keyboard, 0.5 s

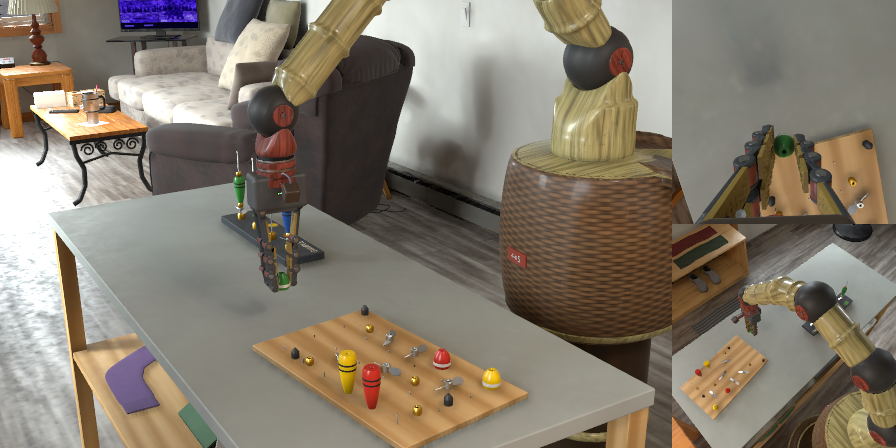R -107 534 1356, 0 100 -1, 92 0 38, 23. Base. Camera 628, -1 31 95, 100 3 0

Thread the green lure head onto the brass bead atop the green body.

> a26 r35 w108 q3 x23
